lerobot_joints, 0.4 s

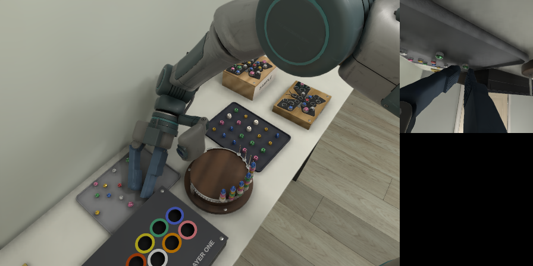R joints 24 73 68 50 82 -139, 627 -55 27, -7 86 -51, -99 -2 11, 14. Torso joints 103. Base. Camera 410 145 565, 25 -58 -78, -92 -39 0
{"j1.pos": 23.6, "j2.pos": 72.6, "j3.pos": 68.2, "j4.pos": 50.1, "j5.pos": 82.0, "j6.pos": -138.8, "grip.pos": 16, "t1.pos": 102.9, "forward.pos": 0.0, "left.pos": 0.0, "turn_left.pos": 0.0}

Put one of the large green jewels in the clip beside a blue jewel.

{"j1.pos": 23.5, "j2.pos": 73.3, "j3.pos": 67.6, "j4.pos": 50.1, "j5.pos": 81.8, "j6.pos": -138.8, "grip.pos": 16, "t1.pos": 102.9, "forward.pos": -0.1, "left.pos": -0.2, "turn_left.pos": 0.0}
